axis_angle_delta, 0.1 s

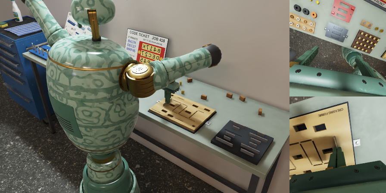R 402 -97 916, 0 0 -100, -2 100 0, 1. L 336 460 1234, 0 0 -100, 15 -99 0, 110. Base. Camera -529 -812 1692, 61 58 -54, 67 -74 -3

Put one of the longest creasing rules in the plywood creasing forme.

right position: 0.0 0.0 -0.5; gripper: 0.0
left position: 0.0 0.0 0.0
base: 0.0 0.0 0.0
